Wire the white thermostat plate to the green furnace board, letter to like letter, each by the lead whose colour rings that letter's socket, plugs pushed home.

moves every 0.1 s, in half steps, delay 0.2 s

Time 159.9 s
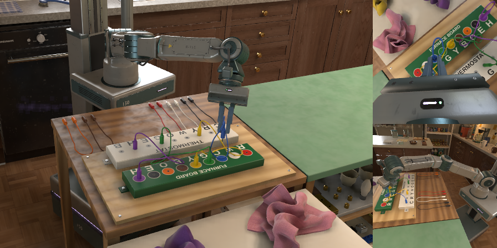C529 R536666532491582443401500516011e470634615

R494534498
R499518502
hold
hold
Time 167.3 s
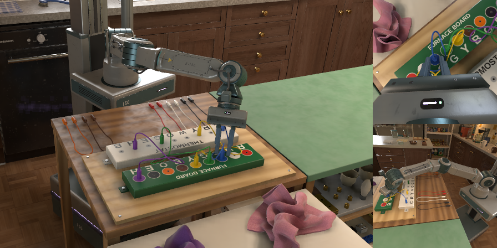C529 R535679532491582443401500516022e468638613

R503470521
R501448537
R494434552
R466434560507496501500
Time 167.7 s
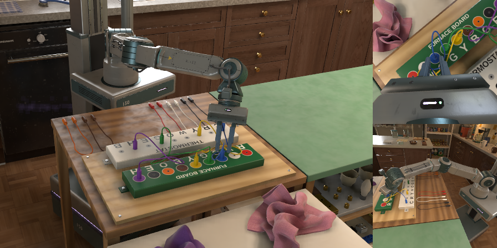C529 R536676533491582443401500516022e467636614

R425450562520490504500
R393468560533486504500
R380484557540482505500e385486501
R374494554542480506500e389484509
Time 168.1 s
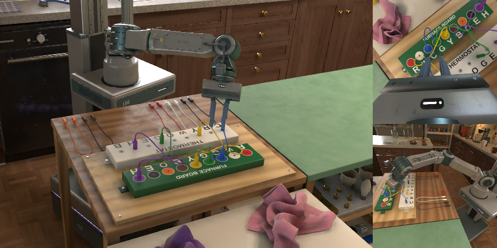C529 R525663547492586450401497511022e448624615

R371502552542480506500e395482517
R373506553543480504500e404478525
R373518553545480506500e412484528
R371526552545480506500e420484530
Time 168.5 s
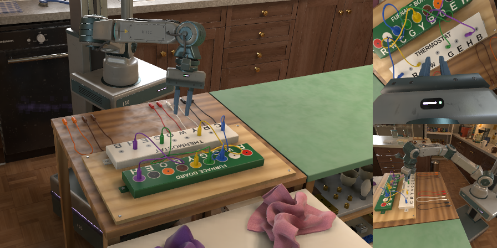C529 R501662558493596473400492497022e431621616

R373530553545480506500e428484531
R373530553542480506500e436482533
R374532552542480506500e448480535
R377530551542482506500e459478534
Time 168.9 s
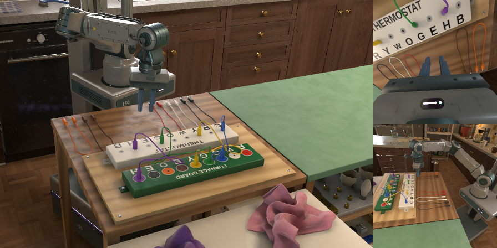C529 R474667569491600503403491480022e413617623

R382528548542482506500e472476531
R393526544537484505500e481480523
R407522537530486504500e489482519
R426518530523490504500e496480517
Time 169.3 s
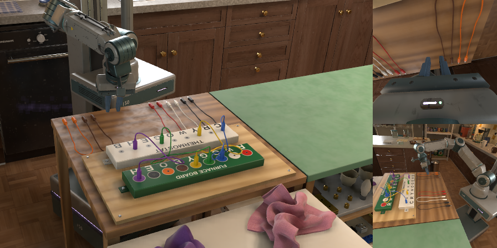C529 R448673580483594530407495464022e403612630

R444512524513494503500e493482518
R463508516e490488515
R481504507
hold
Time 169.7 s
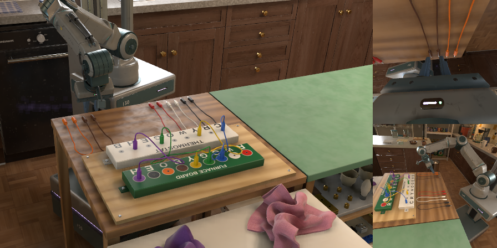C529 R431677587478587545410500456022e401608635

hold
hold
hold
R494510511515498507500
R488522521528498513500
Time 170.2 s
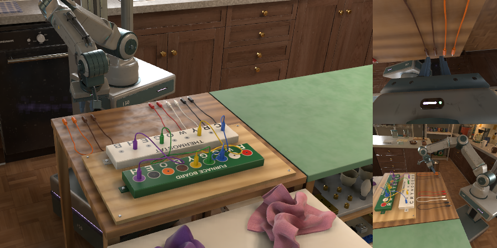C529 R429678588478587545410500456022e400608636

R487530523531498516500
R486530523531498516500
R490534518527500515500
R494538513521500509500
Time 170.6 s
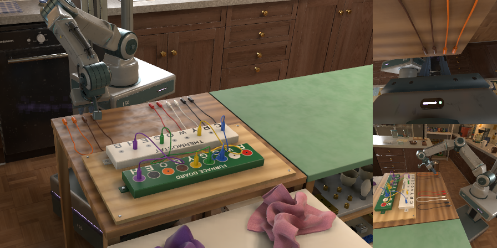C529 R427682591471577557411500455022e402613631

R495534509512500505500
R498526506
R502514501
R500504500
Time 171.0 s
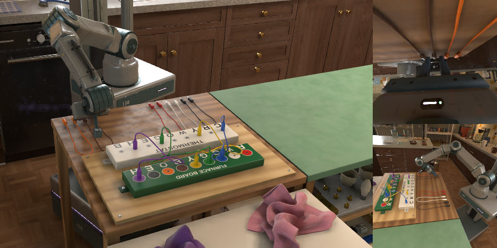C529 R425689594466564568411500455022e404621625

R500504500
hold
hold
R500504500500500500478
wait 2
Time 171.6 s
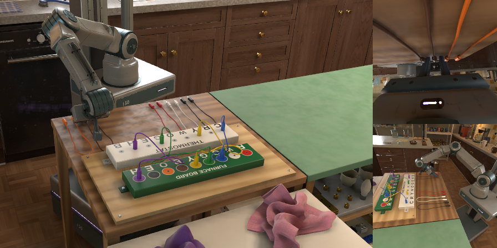C529 R425691594465564569411500455022e404622624

hold
R500492500
R500470500e508472512
R503448497488502498500e511448525
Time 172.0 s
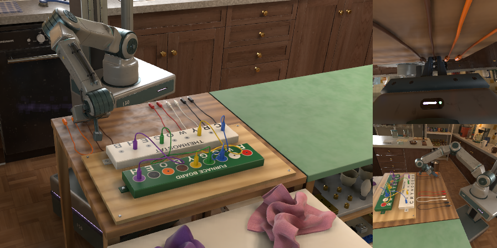C529 R425691594465564569411500455010e404622624

R509440489473508495500e501434540
R512444479461512494500
R518452468457514493500
R527464458457512493500
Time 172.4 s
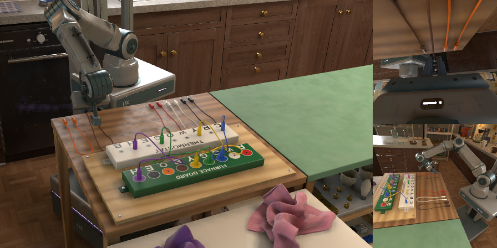C529 R426680593469573561409496459010e405612629

R531476453458512494500
R534486450458514494500
R533490447457514493500
R533492447457514493500
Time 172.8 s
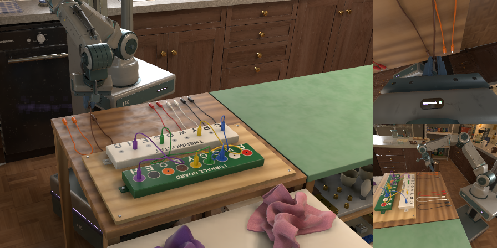C529 R432673583478590537405489470010e405603637

R533492447457514493500
R533492447457512493500
R533490447455512494500
R533492447457514493500
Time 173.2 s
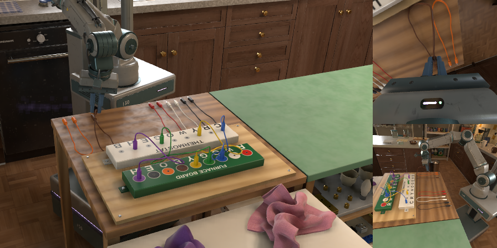C529 R440671570486599505402487485010e406596643

R535490446457512493500
R533490447457512493500
R535490448457514493500
R533492447457514496500
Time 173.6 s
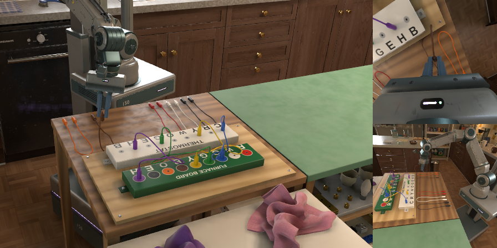C529 R448669559491596474401490499010e408592646

R532492446457514496500
R535492446458512494500
R535496446461512494500
R535508446471508497500
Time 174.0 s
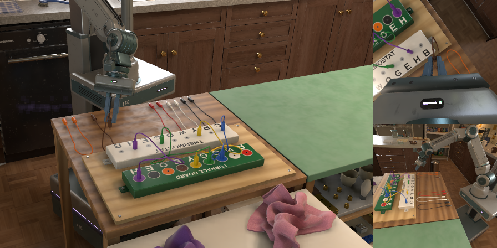C529 R454668549491586450401495510010e413589648

R532522449486504499500
R524532458e505538453
R512534473e495536462
R505524488e497522479
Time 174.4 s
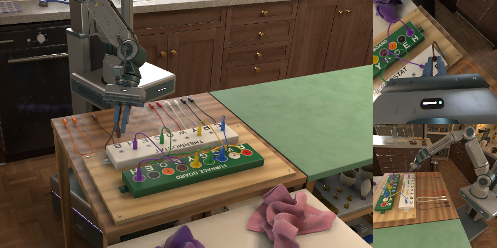C529 R462670538490577437401500515010e420590642

R503510497
hold
hold
hold
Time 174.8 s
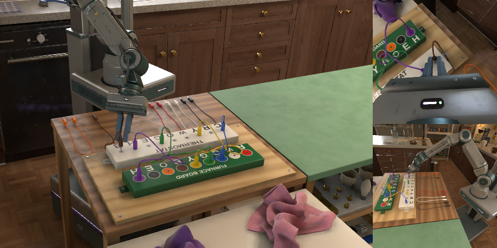C529 R463675535490577436401500515010e420595637

hold
R500502503
R499502504
R499504504
R500508503
R502512501
R501512498
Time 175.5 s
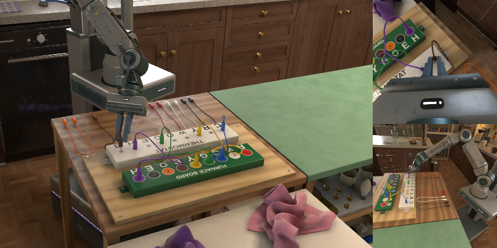C529 R463675536490577436401500515010e420595637

R500512500
R497514500
R498514499
R498516499502500501500
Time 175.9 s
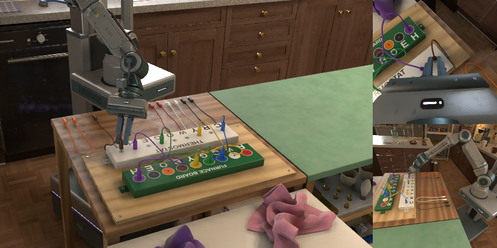C529 R463678536491576436401501515011e420596636

R499518502
R499522502
R497524500
R497528500e492518488
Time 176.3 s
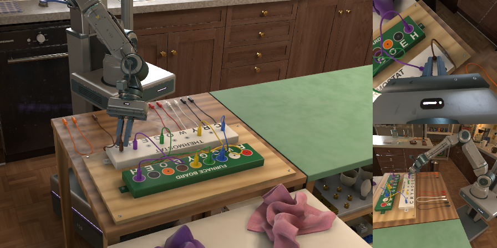C529 R463679536490575435401500515011e420596636

R497526500e486520486
R497530500e484522484
R500502500503500500500e503498503
hold
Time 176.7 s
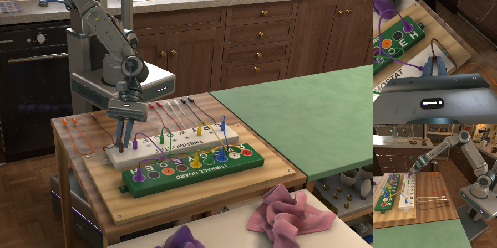C529 R463680536490575434401500515011e419598635

hold
hold
hold
hold
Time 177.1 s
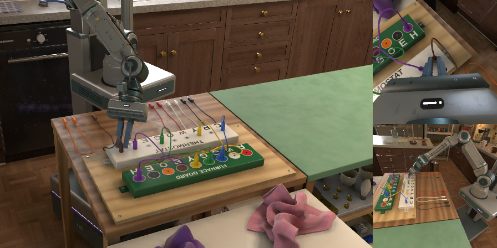C529 R463680536490575435401500515011e419598635

R499498502503500500500
R499494502
R499494502503502500500
hold
hold
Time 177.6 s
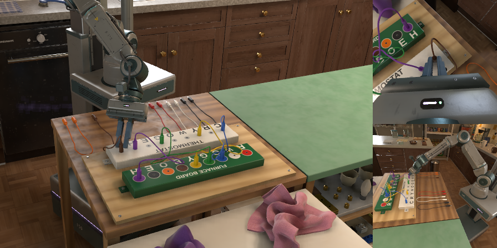C529 R463680536491576436401500515011e419598635

R499498502500500500500
hold
hold
hold
R500500500
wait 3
R499500502500500500511
hold
hold
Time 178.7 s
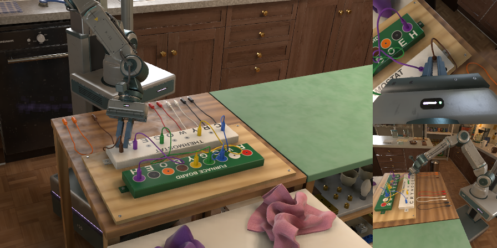C529 R463680536490577437401500515011e419598635

hold
hold
R502486510
R505466525
R502450541506496502500
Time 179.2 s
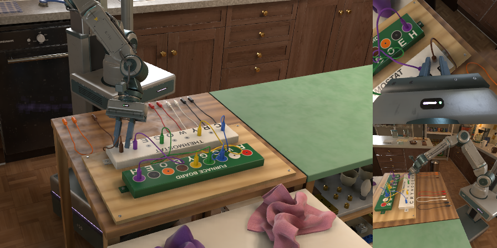C529 R463680536490577437401500515022e419598635

R502448551517492504500
R496458559532486506500
R492470563542482506500
R482486566547480505500
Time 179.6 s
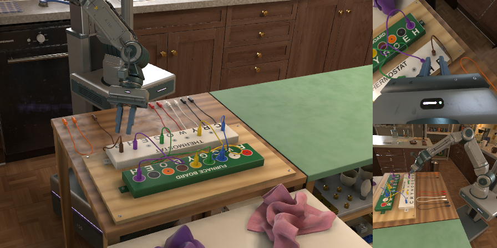C529 R463671544491580441401498513022e418592642

R475502565547478505500
R470512564547478505500
R469516563549478507500
R467520561548478508500
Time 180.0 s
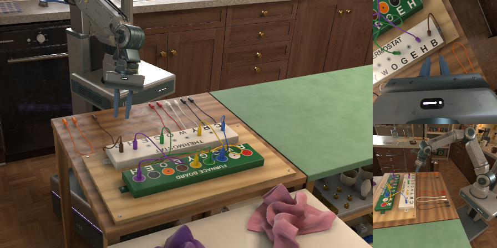C529 R460667557493594467400491496022e411593644

R467522561548478508500
R467520561548478508500
R466520560548480508500
R466520560548480508500
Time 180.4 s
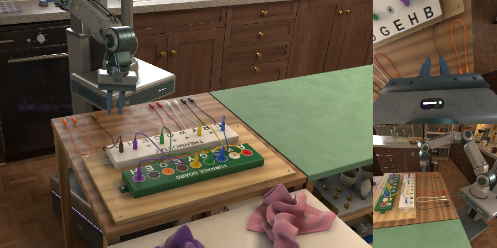C529 R453671571490600500403490477022e407598640

R467520561548480508500
R470518555540482508500
R474516551532486506500
R481510536519492503500
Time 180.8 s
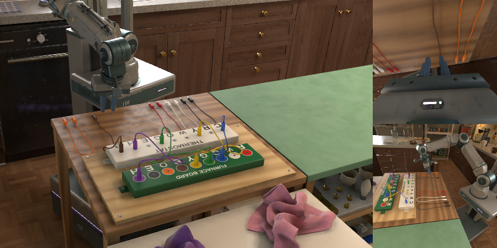C529 R445676585480592535409496458022e406605634

R493506515507496501500
R499500502
hold
R500500500
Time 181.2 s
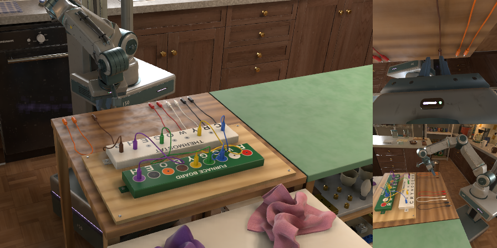C529 R441677591477587544412500453022e405606634

hold
hold
R497502503503500503500
R485510511515502507500
R473520520525502513500
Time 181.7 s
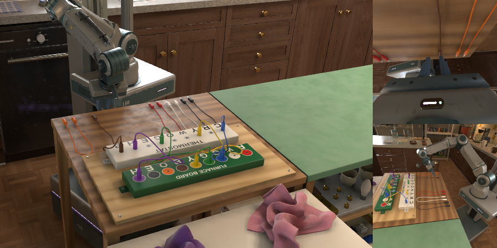C529 R441677591477587544412500453022e405606634

R468526523531502516500
R470528524533502517500
R476534519527502515500
R483540514519500511500
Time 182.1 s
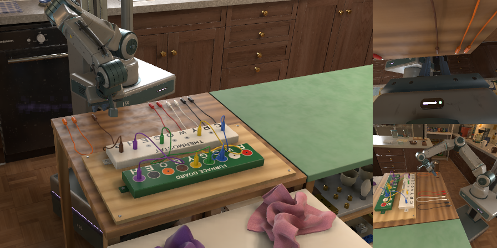C529 R437681595470576557411500454022e406611630

R491536511
R496528505
R497516503
hold
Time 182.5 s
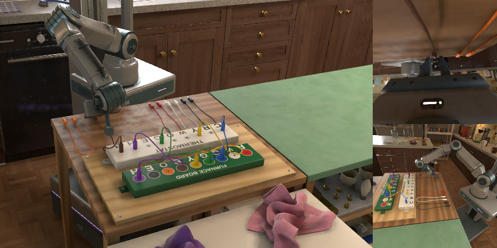C529 R433690598465564568411500454022e406620625

R500502500
hold
hold
R500502500500502500478
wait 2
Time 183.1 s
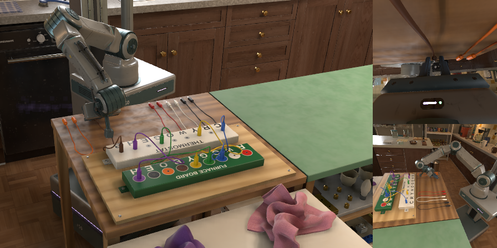C529 R432691598465564568411500454022e406620625

hold
R500490500
R500468500
R502444494493500496500e512452523
R506430484478502492500e518426538
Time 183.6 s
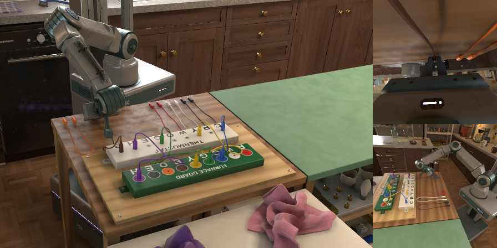C529 R432690598466564569411500455011e406620625

R514432467468504489500e513428544
R521442453462504487500
R525458438460504485500
R529468431459506484500
